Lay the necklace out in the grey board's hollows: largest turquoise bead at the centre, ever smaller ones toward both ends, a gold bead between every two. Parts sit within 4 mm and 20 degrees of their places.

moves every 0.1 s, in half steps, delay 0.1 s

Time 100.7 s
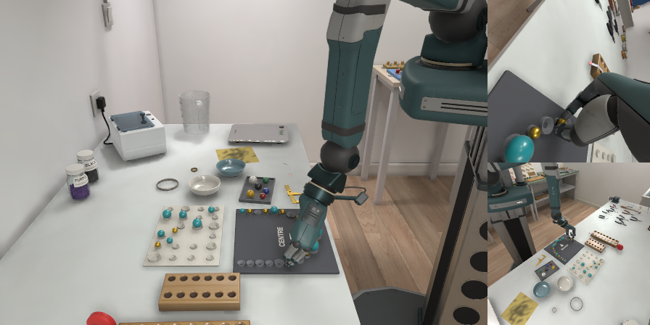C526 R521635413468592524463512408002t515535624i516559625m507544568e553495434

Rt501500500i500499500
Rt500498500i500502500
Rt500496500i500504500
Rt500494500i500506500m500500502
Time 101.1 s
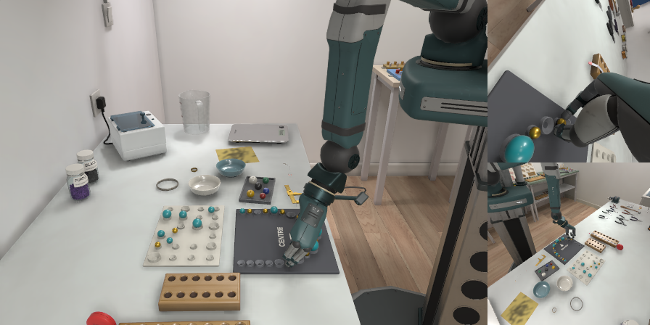C526 R521635413468592524463512408003t516534624i516560626m507544568e553495434

Ri499505500m500499503
Rt500497500m500499504
hold
R501494502m500500502
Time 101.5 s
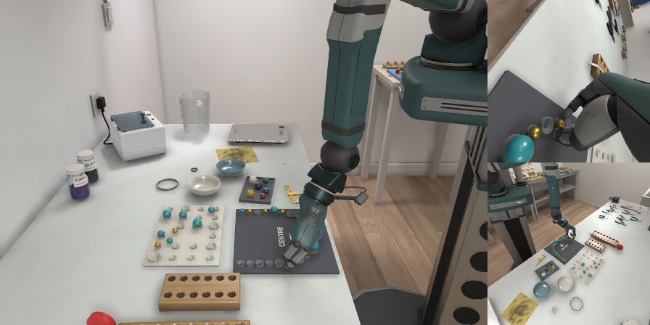C526 R521635413468592524463512408011t515528624i516566625m507543571e553495434

R501484502m500501502
R486474504498502501500
R464468511498506501500
R441470519498512501500
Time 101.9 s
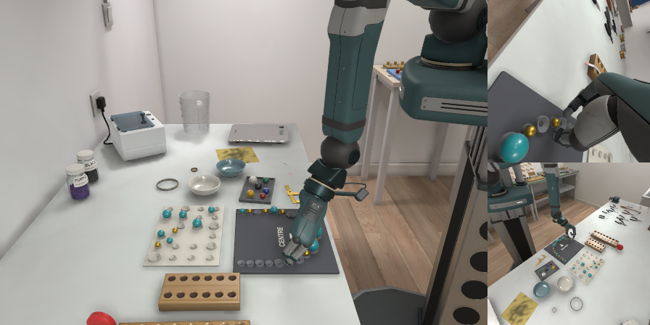C526 R520632413468592524462511408012t515528624i515566625m507543573e554492435

R418478528498516501500
R403486535499516503500
R397492536499516503500
R399496535499516503500
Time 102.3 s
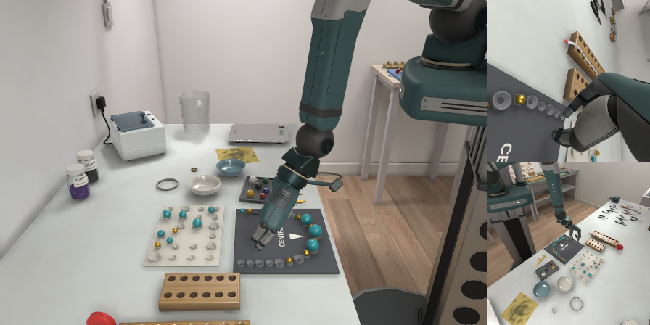C526 R504627418470591527452510413012t515528624i515566625m507544574e550490443

R399498535498516504500
R397500536498516504500
R398502538498514504500
R400500537499512506500
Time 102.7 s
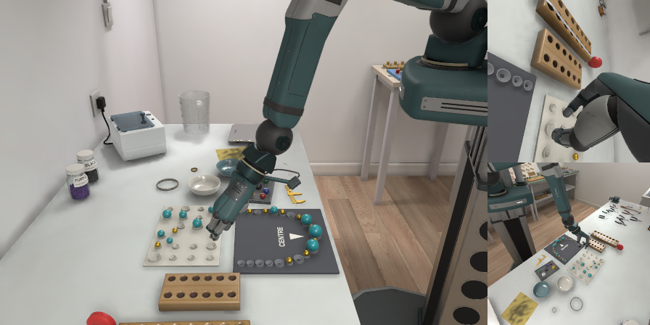C526 R482627426472591530442508419012t515528624i515566625m507544574e544495450

R399500535501512504500
R407502532499510503500
R422504527499508503500
R442504521499506503500
